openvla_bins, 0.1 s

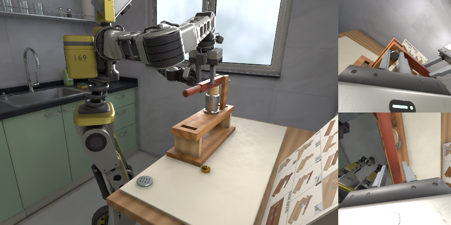R 139 -122 822, 11 84 52, 84 21 -50, 42. L 192 -152 977, 84 19 -51, -48 -19 -86, 23. Camera 421, 1 -95 -31

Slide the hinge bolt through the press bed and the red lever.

128 125 126 128 128 128 96 128 128 128 128 128 128 0
